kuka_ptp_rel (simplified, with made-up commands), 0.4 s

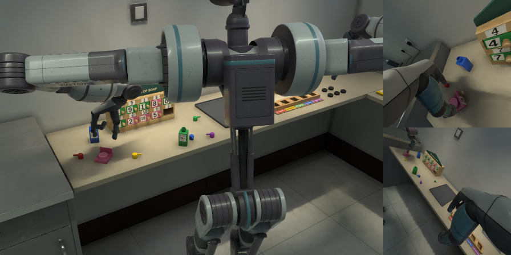R joints 87 116 -72 125 123 -56 -47, 385 -512 325, -1 0 -100, 67 74 0, 44, tips 21 13 153, 21 102 155, 9 54 93. L joints 89 85 -103 140 40 -103 124, 366 462 106, -21 8 -97, -39 -92 1, 44, tips 21 -14 153, 21 -102 155, 8 -54 93. Torso joints 509. Camera -1004 349 897, 85 -16 -49, -18 -98 2

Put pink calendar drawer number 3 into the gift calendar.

R: PTP_REL {A1 0.06, A2 0.13, A3 -0.10, A4 0.02, A5 0.10, A6 0.01, A7 -0.17}
R: GRIP(44.6)
L: PTP_REL {A1 -3.47, A2 -2.23, A3 -1.37, A4 -2.66, A5 -3.06, A6 2.38, A7 2.43}
L: GRIP(43.7)
